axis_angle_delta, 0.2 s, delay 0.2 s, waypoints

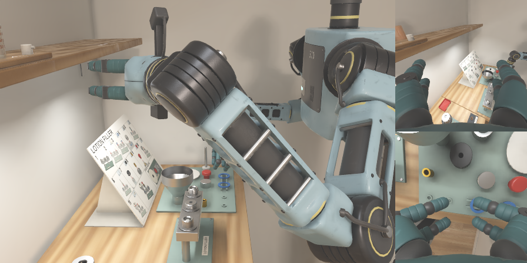R 346 -317 99, 22 9 -97, 14 -99 -6, 33, tips 19 -24 109, 19 25 110, -19 25 110, -19 -25 110. L 461 309 533, 48 -87 -10, -88 -48 -9, 112, tips 19 66 131, 19 -66 131, -19 -66 131, -19 66 131. Base. Camera 323 864 619, 8 -95 -30, -100 -7 -3

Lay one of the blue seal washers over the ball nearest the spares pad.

right position: -1.9 -4.7 -5.6; rotation: -0.31 0.89 -0.34 13.9; gripper: 3.3; thumb: 0.0 -0.1 0.1; index: 0.0 0.0 -0.1; middle: 0.0 0.0 0.0; ring: 0.0 0.1 0.0
left position: 0.0 0.0 0.0
base: 0.0 0.0 0.0
